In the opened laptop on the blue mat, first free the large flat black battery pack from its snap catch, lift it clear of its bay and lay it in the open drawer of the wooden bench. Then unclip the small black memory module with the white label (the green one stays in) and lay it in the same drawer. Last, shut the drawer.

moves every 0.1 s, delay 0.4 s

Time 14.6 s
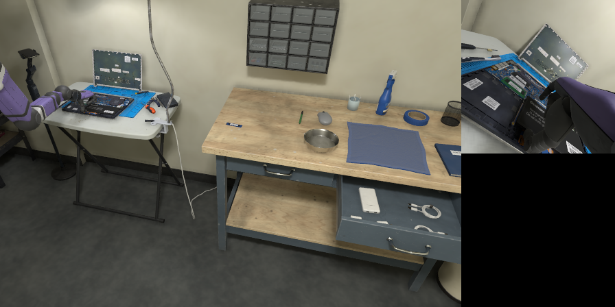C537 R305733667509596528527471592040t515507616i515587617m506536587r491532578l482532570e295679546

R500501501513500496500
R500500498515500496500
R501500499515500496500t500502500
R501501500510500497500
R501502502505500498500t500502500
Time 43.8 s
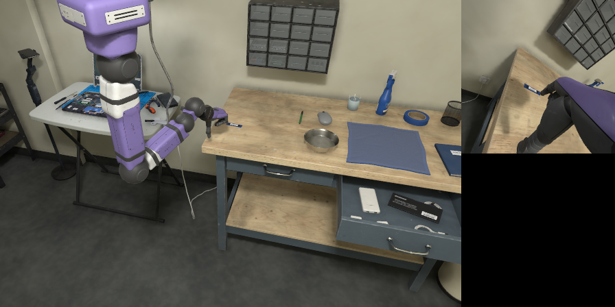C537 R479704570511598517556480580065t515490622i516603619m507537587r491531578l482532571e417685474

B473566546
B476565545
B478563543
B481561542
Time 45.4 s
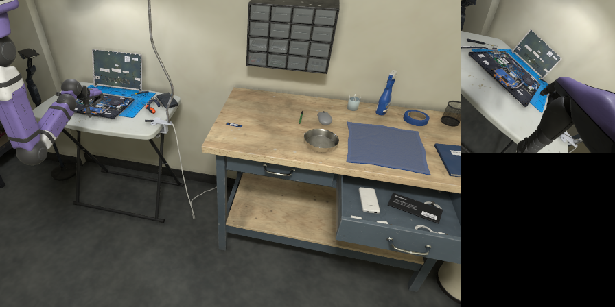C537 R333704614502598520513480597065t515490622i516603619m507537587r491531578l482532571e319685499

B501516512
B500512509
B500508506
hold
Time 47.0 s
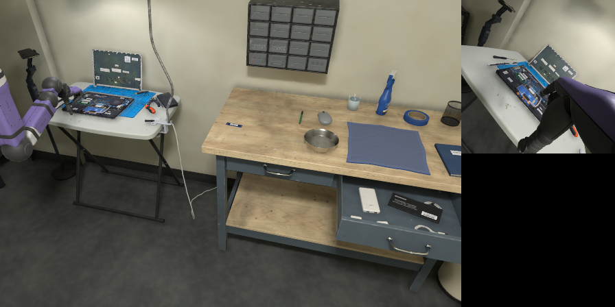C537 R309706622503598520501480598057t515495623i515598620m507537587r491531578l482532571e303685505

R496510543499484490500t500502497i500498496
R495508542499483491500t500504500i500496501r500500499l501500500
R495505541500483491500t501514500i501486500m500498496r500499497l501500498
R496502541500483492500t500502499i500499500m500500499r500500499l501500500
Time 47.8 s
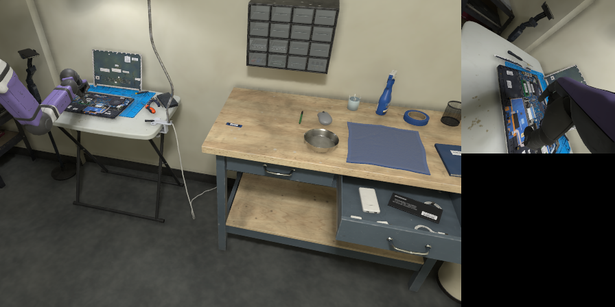C537 R307714656519596522455489588028t516514620i516579619m507536585r492531577l482532569e309680540

R492489532501482494500t500506499i500497499m500499496r500499496l502500496
R492487530502482494500t500499500i500503501m500499496r500499496l502500496
R491484527502482495500t500480499i499518500m500501503r500501503l500501503
R491482524502482495500t500485490i499516491r499502505
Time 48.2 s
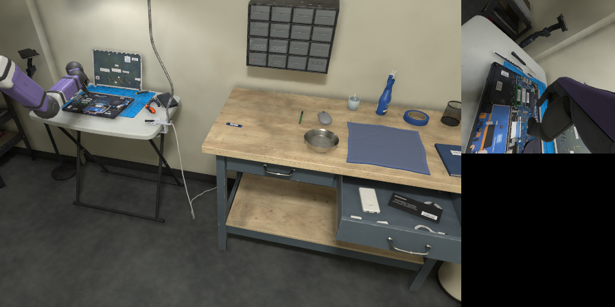C537 R304713674524593529431495572001t517532618i517561614m507534581r492530574l483531566e312669562

R490480522502482496500t498482496i498520501m500503508
R489480518502483497500t497487501i498512504r500501503l500500502
R491480514502486497500t498491504l499501502
R493483510502489498500t499496502i500502502r500500501l499501502
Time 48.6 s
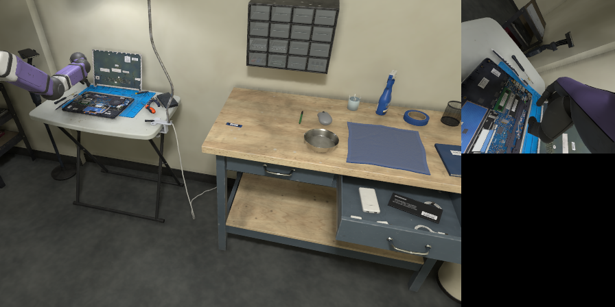C537 R301707685523590536416500554014t517524618i517572614m507534580r492530574l483531564e315659573

R495490505501493499500t500499501l499501503
Rt501499501
hold
hold
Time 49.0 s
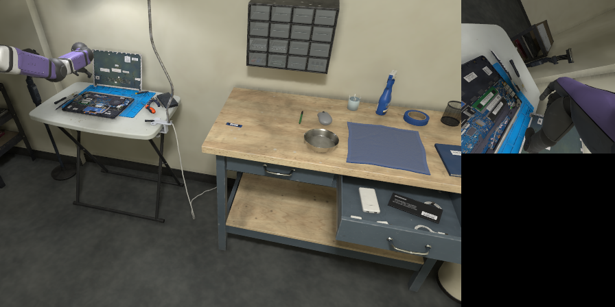C537 R297699692519588544406503534038t514509616i515587616m507537586r492531578l482532568e317644586

R500501500
R500504500e500504500
R500510500e500510500
R500517500e500517500
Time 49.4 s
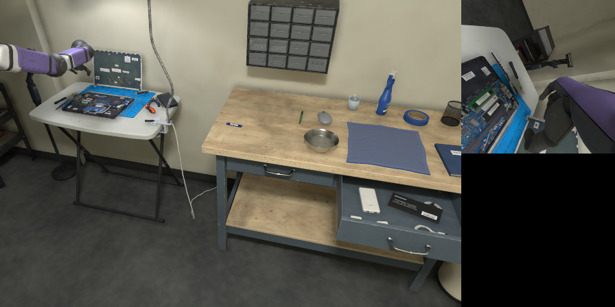C537 R296698693517588545405503530039t515508617i515587617m507537586r491531578l482532570e317640588

R500523500e500521500
R500528500e500522500
R500526500e500522500
R499522500e500522500
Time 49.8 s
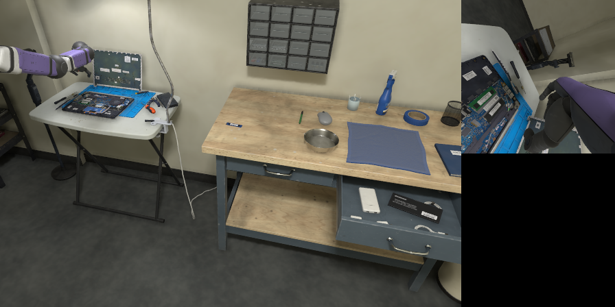C537 R296701693517588545405503530039t515508617i515587617m507537586r491531578l482532570e317642588

R500520500e500522500
R500522500e500521500
R500522500e500521500
R500520500e500521500
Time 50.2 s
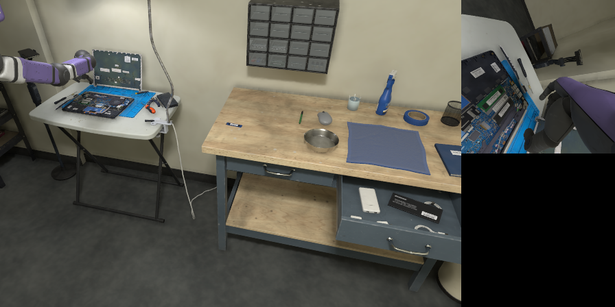C537 R296711693517588545405503530039t515508617i515587617m507537586r491531578l482532570e317650588

R500519500e500521500
R500519500e500521500
R500520500e500521500
R500517500e501521500
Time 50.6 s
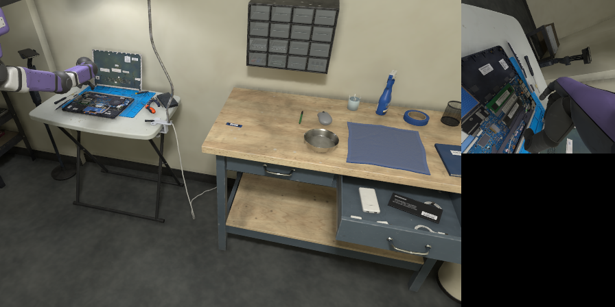C537 R296720693517588545405503530039t515508617i515587617m507537586r491531578l482532570e317659588

R500511500e501516500
Re501508500
hold
hold
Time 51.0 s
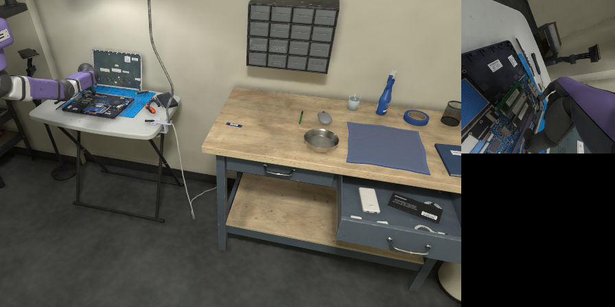C537 R296729693517588545405503530039t515508617i515587617m507537586r491531578l482532570e317668588

hold
hold
R500501500
R501503501
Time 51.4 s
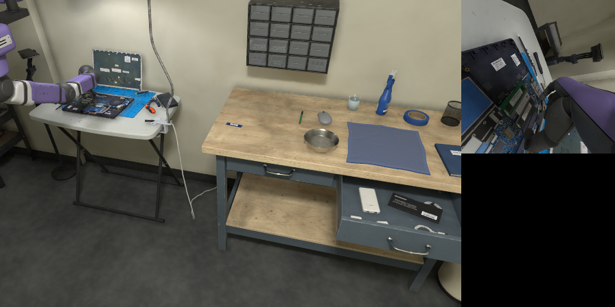C537 R296730693517588545405503530039t515508617i515587617m507537586r491531578l482532570e317672588

R501505501
R501506501
R501506500
R501506500
R501506500
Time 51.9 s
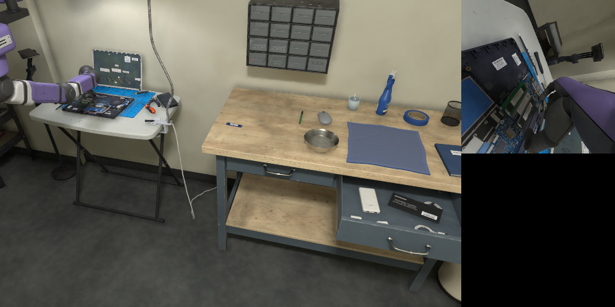C537 R296731693517588545405503530039t515508617i515587617m507537586r491531578l482532570e317672588

R500505500
R499505500
R499505500
R500505500
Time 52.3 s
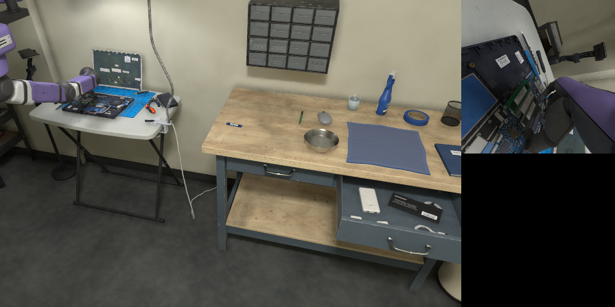C537 R296733693517588545405503530039t515508617i515587617m507537586r491531578l482532570e317672589

R501505500
R500500500
hold
Ri500500501
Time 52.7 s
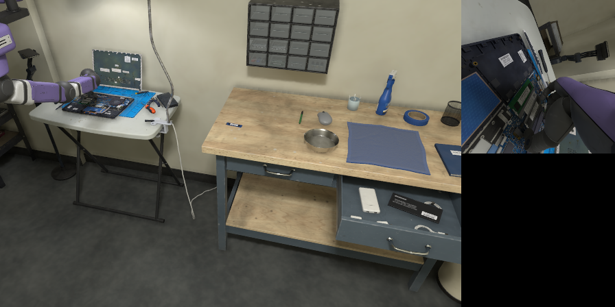C537 R296735693517588545405503530039t515508617i515587616m507537586r491531578l482532570e317671589

hold
hold
hold
R501504500
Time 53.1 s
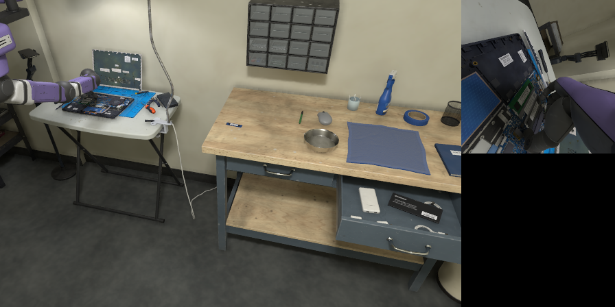C537 R296735694517588545405503530039t515507617i515587617m507537586r491531578l482532570e317671589

R501506500i501501500
R501507499500500500500
hold
Rt501500500
hold
Rt501503496i501497495
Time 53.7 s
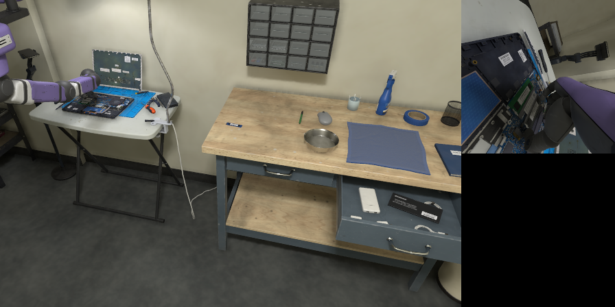C537 R296735694517587546405503530039t515508617i515587617m507537586r491531578l482532570e317671589

Rt501505492i501495493
R500507498t501505493i501494493
R500505498t501505494i501493493
R501504499t501506497i501493495
Rt501503500i501494500r500500499
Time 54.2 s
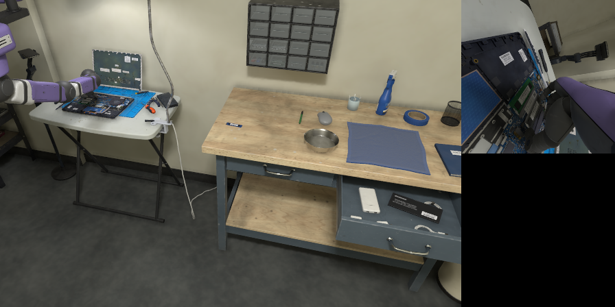C537 R296736694516587546405502530036t514511613i515586613m507537586r491531578l482532570e317671589

Rt501508500i502485500m500498497r500499496l501499498
Rt501515498i503479498m500498496l502499496
Rt501518497i503478496m500498496r500499496
Rt501519496m500498496r500499496l502500496
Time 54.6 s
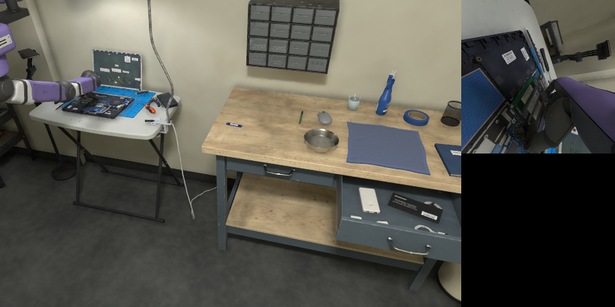C537 R297737694517587545405503530032t515514608i515586607m507537586r491531578l482532570e317671589

Rm500498496r500499496l501499496
Rt502522495i504476494m500499496r500499496l501499496
R500501498t502527492i505470490m500499496r500499496l501499496
R500499498t502528492m500499496r500499496l501500496
R500497499499500499500i505469489m500499496r500499496
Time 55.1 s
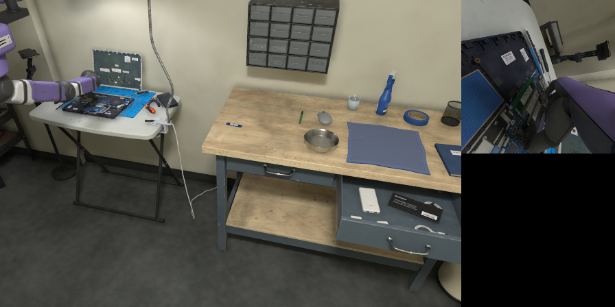C537 R296737694517587546405503530031t515513609i515584609m507534582r491530574l483531566e317671589

R500496499499500498500m500499496r500499496l500500498
R500495499499499497500t503528490m500500496r500500496l500500498
R500495500499499496500r500500496l500501499
R500495502500500495500m500500497
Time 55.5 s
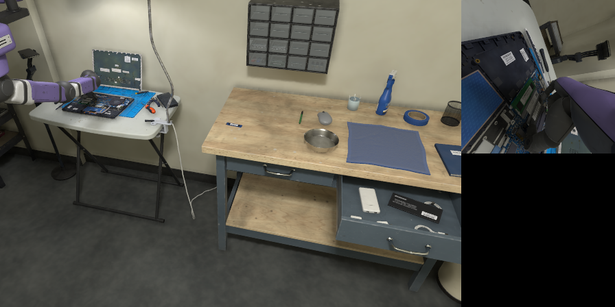C537 R296737694517588545405503530030t515513610i515584609m507533577r492529570l484530560e317671589

R500495502500501495500
hold
R500499501499500499500t501529489i505470490r500501497
R500500500
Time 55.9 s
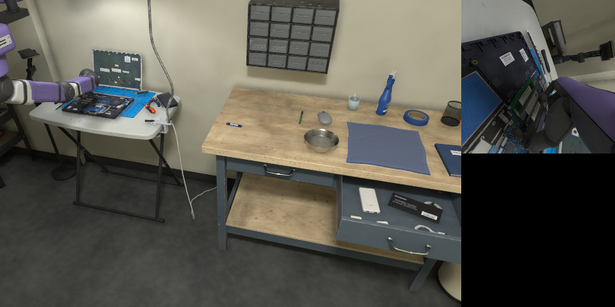C537 R296736693520588544405507529030t516513612i515583609m507532572r492528566l483531557e316671589

R500500500
hold
hold
R500486500
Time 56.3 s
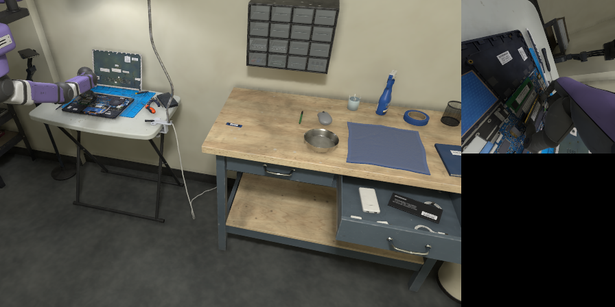C537 R296735693523587543405511530029t516513611i515583609m507532570r492528565l483531557e315672589

R500475499501501500500
R502478494505503499500
R502491486508505498500
R501499477510506498500
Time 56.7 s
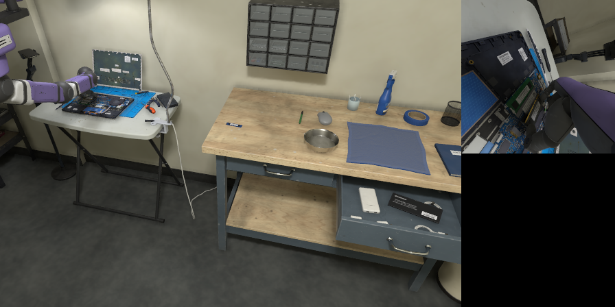C537 R296735693523587543405511529029t516513611i515584609m507532570r492529564l483531556e315672589

R501499471511507499500t500528488
R501498467512507499500
R501495458513508499500
R500490452513508500500
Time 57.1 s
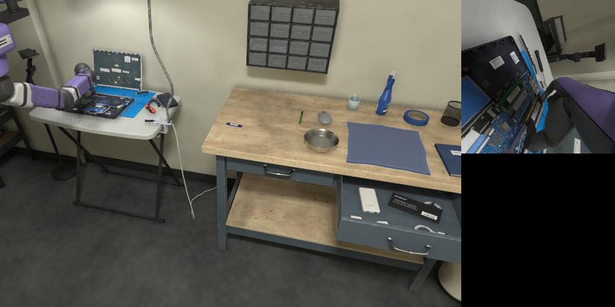C537 R297727690527583549407510535029t516513611i515584609m507532570r492529564l483531556e314686579

R500484447512507500500
R501481447511507500500i506467489
R500481446509507501500
R500483445507507503500
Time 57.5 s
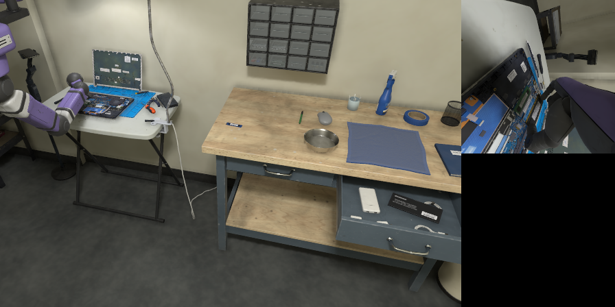C537 R298725678533575558410505544029t515514611i515585610m507532570r492529564l483531556e311701562

R500485445505508504500
R501487446503509505500
R501488446501509505500
R503488448501508506500
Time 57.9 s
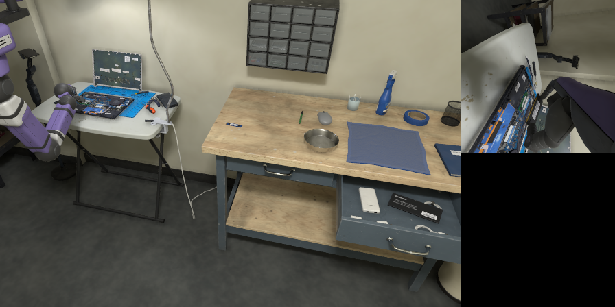C537 R298717656538565565415496553028t515515611i517586610m507532570r492529564l483531556e307714536

R503489454501507505500
R503490462500506504500t502525489i503466488
R502493476500503503500
R502496491
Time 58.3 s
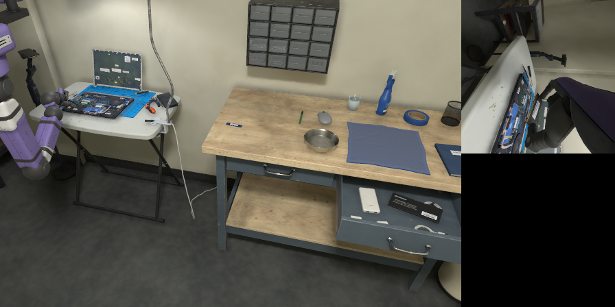C537 R298711633541565564423488563028t515515611i517586611m507532570r492529564l483531556e304718513

hold
hold
hold
B500499498
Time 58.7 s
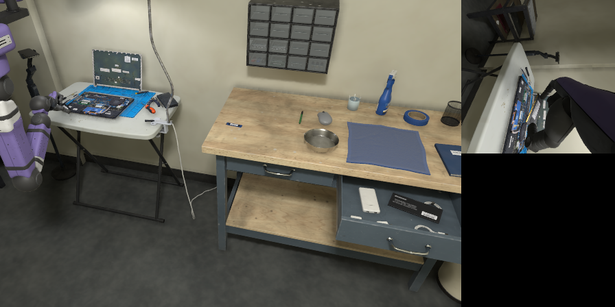C537 R299707616542567561429482568028t515515611i516586610m507532570r492529564l483531556e304717498

B499496494
B499492489
B500488484
B500484478
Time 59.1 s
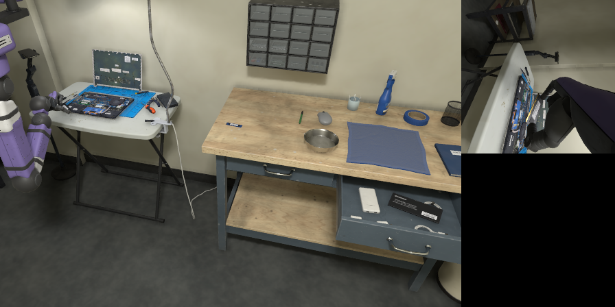C537 R299707616542567561429482568028t516515611i515586610m507532570r492529564l483531556e303717497

B500480472
B500475467
B501471463
B502467458
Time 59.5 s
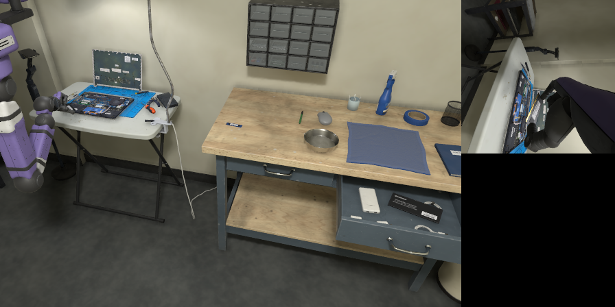C537 R306707615544567560432482571028t516515611i515586610m507532570r492529564l483531556e306717497

R501500500 B503462453
B505458449
B508454445
B510450441
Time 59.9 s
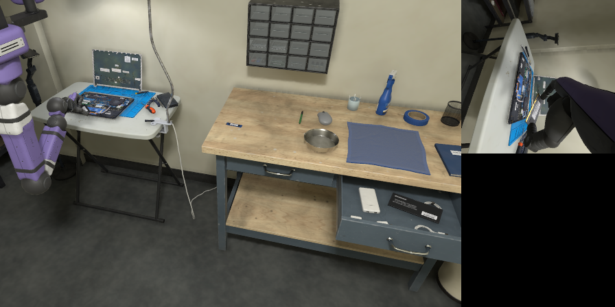C537 R327707612550567555439482577028t516515611i515586610m507532570r492529564l483531556e314717494

B512446438
B516442435
B521440432
B525438429
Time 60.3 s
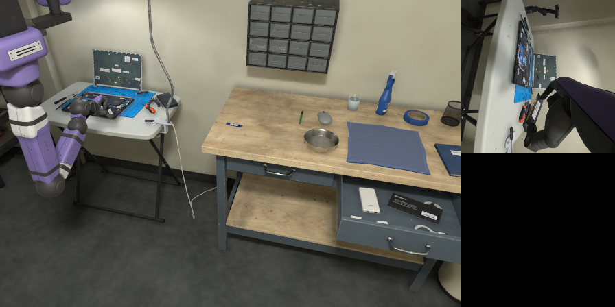C537 R361707605557567547451482585028t516515611i515586610m507532570r492529564l483531556e329717490

B528436427
B533435425
B538435424
B542436423
